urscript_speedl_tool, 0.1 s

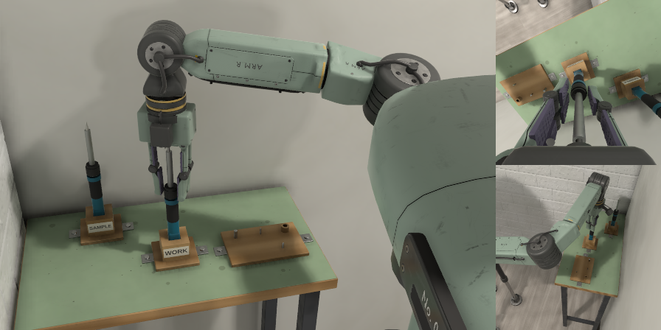R -121 534 810, 0 100 0, -99 0 14, 30. Base. Camera 692, 1 52 85, 100 -2 0

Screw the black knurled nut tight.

speedl(in_tool([0.003, -0.005, 0.009, 0.01, 0.00, -2.05]), a=5)
rq_move(190)
set_base([0.000, 0.000, 0.00])
